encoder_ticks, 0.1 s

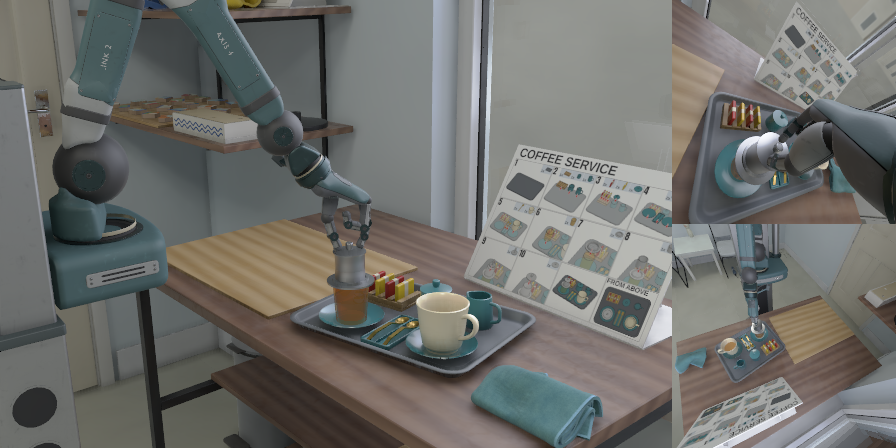R joints 21 10 141 -8 1, 454 -138 157, 1 0 -100, 93 -38 1, 13, tips 15 27 125, 15 68 125, 6 43 65. Torso joints 623. Base. Camera -287 -1201 586, 53 79 -29, 83 -56 -2
2292,2161,3650,1954,2056,13,15,27,125,15,68,125,6,43,65,623,0,0,2048

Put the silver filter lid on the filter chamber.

2291,2158,3650,1957,2057,14,15,26,125,15,67,125,6,44,70,623,0,0,2048
